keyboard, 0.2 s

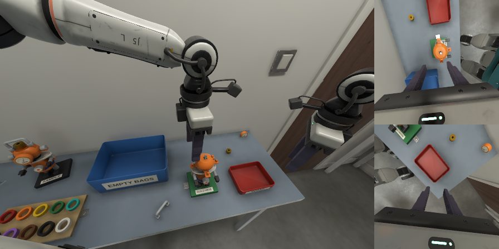R 349 359 237, 0 100 0, 63 0 78, 45. L 18 311 257, 0 100 1, 19 1 -98, 67. Base. Head 13 40. Camera 529, 0 64 77, 100 0 0

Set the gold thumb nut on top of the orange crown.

R> a33 f18 w41 q14 x3 L> a46 r9 w12
